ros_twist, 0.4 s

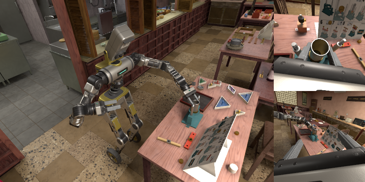R 352 -310 399, 54 84 -7, 79 -47 40, 110. L 639 216 170, 77 -24 -58, -29 -96 1, 50. Base. Camera 910 -755 1009, -53 60 -60, 78 63 -6

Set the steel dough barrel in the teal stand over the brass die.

right_twist: {linear: {x: 0.000, y: 0.000, z: 0.000}, angular: {x: 0.00, y: 0.00, z: 0.00}}
right_gripper: {position: 0.110}
left_twist: {linear: {x: 0.001, y: -0.001, z: -0.002}, angular: {x: 0.00, y: 0.00, z: 0.00}}
left_gripper: {position: 0.060}
cmd_vel: {linear: {x: 0.000, y: 0.000}, angular: {z: 0.000}}
